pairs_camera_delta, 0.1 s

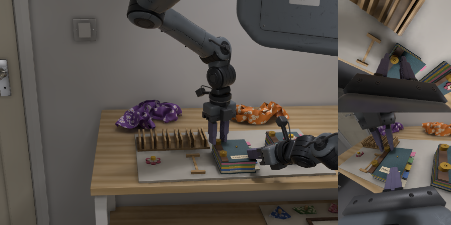R 249 123 1467, -54 9 84, 81 -21 55, 0. L 155 83 1552, -1 93 38, 88 -17 45, 31. Base. Camera 731, 1 -93 -38

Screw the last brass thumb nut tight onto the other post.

R: position x=+2 y=+6 z=+0 rotation rx=-0.7 ry=+0.3 rz=-0.6 | L: position x=+0 y=+1 z=-1 rotation rx=+0.3 ry=-26.9 rz=-10.9 | base forward=+0 left=+0 turn_left=+0.0
